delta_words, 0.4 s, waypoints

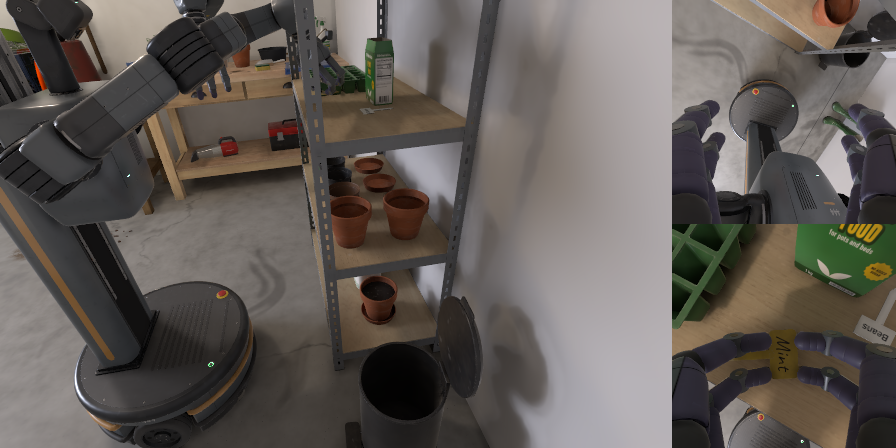R -37 251 1199, 35 90 28, 63 0 -77, 23, tips 22 -21 155, 22 21 154, -22 24 155, -22 -24 155. L -391 210 1104, 9 97 -24, 54 -25 -80, 151, tips 22 88 176, 22 -88 176, -22 -88 176, -22 88 176. Camera 1249, -3 55 84, 100 6 0

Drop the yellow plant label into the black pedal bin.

R left 90 up 2 near 118 tipnear 5 ccw 10 tipleft 4 close 1t500500500i500500500m500497499r500504499 L right 0
